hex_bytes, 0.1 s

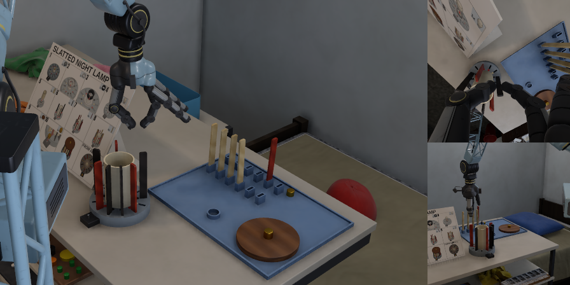R -156 823 1502, 8 100 0, 99 -8 11, 9, tips 0 -18 175, 30 122 159, 0 15 178, -30 124 158. Base. Camera 1053, 3 51 86, 100 -5 0

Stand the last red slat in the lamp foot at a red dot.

8209618098057E28D6F0B8008008008008177EF800800800800800800800800800
